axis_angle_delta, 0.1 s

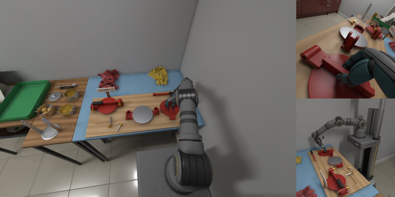R 487 -76 34, -31 0 -95, 0 100 0, 8, tips 13 29 104, 17 49 105, 4 49 105. Base. Camera 15 149 777, 61 -8 -79, -13 -99 0

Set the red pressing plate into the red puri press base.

position: 0.0 0.2 4.1; rotation: -0.02 -0.11 -0.99 4.0; gripper: 0.0; thumb: 0.3 2.9 -1.5; index: 0.0 -1.9 -0.9; middle: 0.1 -1.3 -0.7
